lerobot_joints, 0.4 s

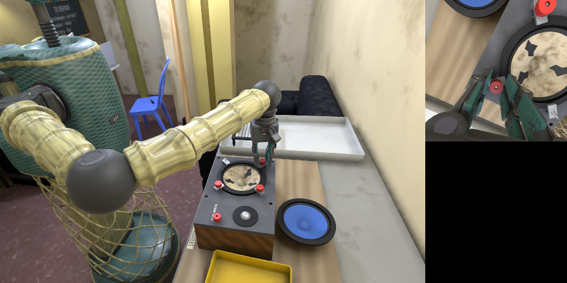R joints 93 28 88 93 -88 -90 138, 779 -10 1034, 0 0 -100, -95 -30 1, 26. Torso joints 702. Base. Camera 854 -664 1551, -30 78 -56, 95 31 -8
{"j1.pos": 92.6, "j2.pos": 27.6, "j3.pos": 88.2, "j4.pos": 93.0, "j5.pos": -87.6, "j6.pos": -89.6, "j7.pos": 137.9, "grip.pos": 24, "t1.pos": 701.9, "forward.pos": 0.0, "left.pos": 0.0, "turn_left.pos": 0.0}

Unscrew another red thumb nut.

{"j1.pos": 92.6, "j2.pos": 27.6, "j3.pos": 88.2, "j4.pos": 93.0, "j5.pos": -87.6, "j6.pos": -89.5, "j7.pos": 137.9, "grip.pos": 0, "t1.pos": 701.9, "forward.pos": 0.0, "left.pos": 0.0, "turn_left.pos": 0.0}
